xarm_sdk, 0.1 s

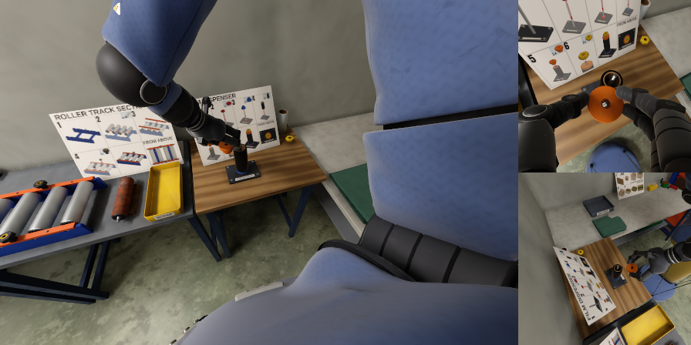R 612 -144 231, 38 -43 -82, -62 -77 12, 44, tips 0 -35 176, 15 26 177, -15 38 178. Camera 126 -39 624, 59 -29 -75, -44 -90 0
arm.set_servo_cartesian([612.1, -144.3, 231.1, 171.7, -34.0, -34.2])
arm.set_gripper_position(247)
arm.move_thumb(0.0, -34.6, 176.4)
arm.move_index(15.2, 26.4, 176.5)
arm.move_middle(-15.2, 37.9, 178.2)

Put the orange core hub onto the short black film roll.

arm.set_servo_cartesian([614.6, -159.1, 246.0, 171.7, -33.9, -36.2])
arm.set_gripper_position(164)
arm.move_thumb(0.0, -24.8, 174.1)
arm.move_index(15.2, 25.0, 176.1)
arm.move_middle(-15.2, 23.0, 175.2)
